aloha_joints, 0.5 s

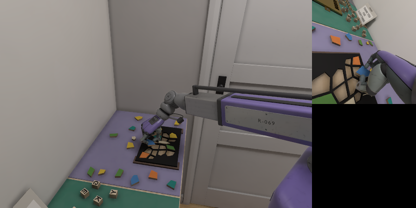R joints 0 75 134 41 -69 -94, 665 122 46, 8 2 -100, 17 99 3, 6, tips 18 29 104, 18 66 105, 7 33 70, -8 28 64, -17 31 57. Torso joints 701. Base. Camera 93 599 650, 66 -59 -47, -65 -76 2
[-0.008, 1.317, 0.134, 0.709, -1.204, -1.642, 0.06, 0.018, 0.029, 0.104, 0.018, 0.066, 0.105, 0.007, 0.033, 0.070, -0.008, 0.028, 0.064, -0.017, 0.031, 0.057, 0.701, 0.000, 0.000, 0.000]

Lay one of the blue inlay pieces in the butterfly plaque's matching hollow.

[0.176, 1.267, 0.105, 0.764, -0.878, -1.382, 0.00, 0.018, 0.034, 0.102, 0.019, 0.061, 0.102, 0.007, 0.033, 0.070, -0.008, 0.029, 0.063, -0.017, 0.031, 0.057, 0.701, 0.000, 0.000, 0.000]
